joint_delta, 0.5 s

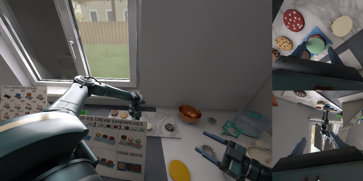R joints 59 47 -84 97 -15 27 58, 477 -26 210, 19 97 -16, -94 14 -30, 80. L joints 88 57 -118 85 -88 60 4, 479 373 69, 1 0 -100, -40 -92 0, 74. Torso joints 464. Base. Head 39 30. Camera 100 57 617, 67 54 -50, 63 -78 0

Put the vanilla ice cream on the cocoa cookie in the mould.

R501500499501500499501500 L494366508442521511691500 E500500
